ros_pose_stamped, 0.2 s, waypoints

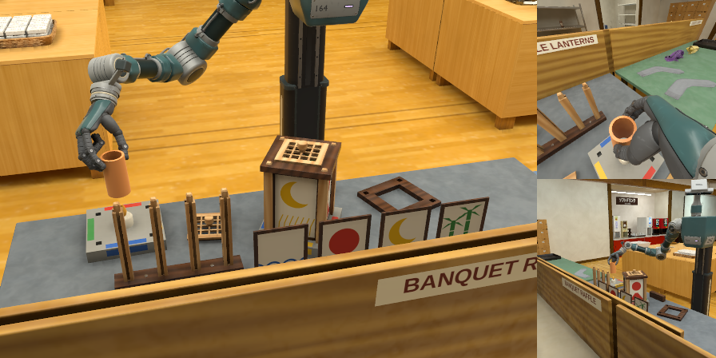R 391 -593 204, 49 34 -80, 56 -83 -1, 45, tips 15 16 124, 23 76 125, 6 76 125, -10 42 56, -22 42 51. Base. Camera 1522 -503 800, -83 20 -51, 23 97 0
pose: {position: {x: 0.3908, y: -0.5932, z: 0.2040}, orientation: {x: -0.909, y: -0.275, z: -0.299, w: 0.095}}
gripper: {position: 0.0455}
thumb: {thumb_x: 0.0150, thumb_y: 0.0157, thumb_z: 0.1242}
index: {index_x: 0.0235, index_y: 0.0764, index_z: 0.1251}
middle: {middle_x: 0.0064, middle_y: 0.0759, middle_z: 0.1253}
ring: {ring_x: -0.0099, ring_y: 0.0419, ring_z: 0.0562}
little: {little_x: -0.0219, little_y: 0.0420, little_z: 0.0511}
base: {forward: 0.0000, left: 0.0000, turn_left: 0.000}

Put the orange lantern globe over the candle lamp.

pose: {position: {x: 0.3904, y: -0.5931, z: 0.1636}, orientation: {x: -0.909, y: -0.275, z: -0.299, w: 0.093}}
gripper: {position: 0.0308}
thumb: {thumb_x: 0.0159, thumb_y: 0.0290, thumb_z: 0.1225}
index: {index_x: 0.0227, index_y: 0.0690, index_z: 0.1240}
middle: {middle_x: 0.0063, middle_y: 0.0686, middle_z: 0.1237}
ring: {ring_x: -0.0103, ring_y: 0.0414, ring_z: 0.0568}
little: {little_x: -0.0214, little_y: 0.0415, little_z: 0.0514}
